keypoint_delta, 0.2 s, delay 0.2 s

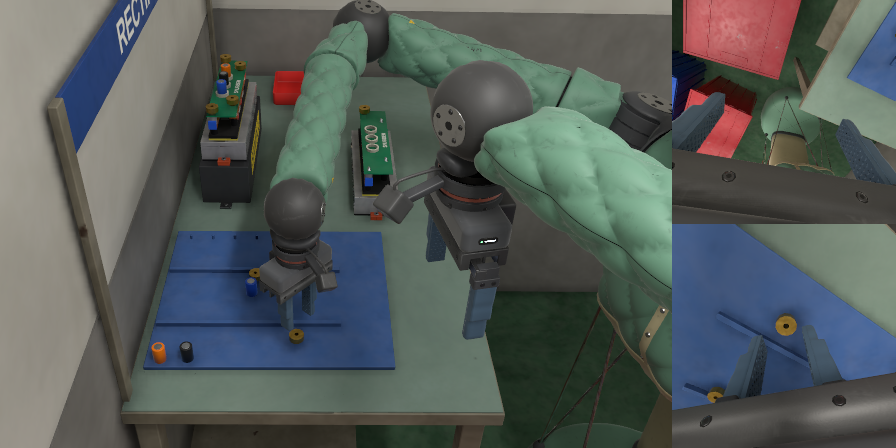R -47 806 815, 0 100 0, -69 0 -73, 36. L 134 508 557, 0 100 0, -21 0 98, 110. Base. Camera 876, 1 61 79, 100 -2 0

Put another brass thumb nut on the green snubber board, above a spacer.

R500502499499501499499500499 L501500501499499499499499499 B500500500
